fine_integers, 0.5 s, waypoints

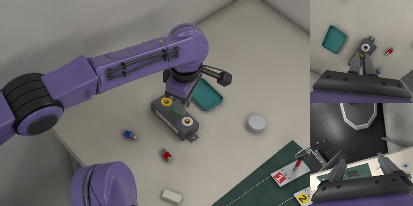R 357 -34 198, 0 0 -100, 0 100 0, 94. L 699 226 71, 4 0 -100, -87 -49 -3, 15. Camera 220 -324 1021, 36 49 -79, 84 -55 4
35689,-3433,19782,7,-31412,-10,9400,69894,22595,7135,-26972,15712,-505,1485

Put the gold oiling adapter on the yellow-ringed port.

35722,-3393,19767,11,-31411,3,9400,69212,27831,6146,-27907,14410,-3,999
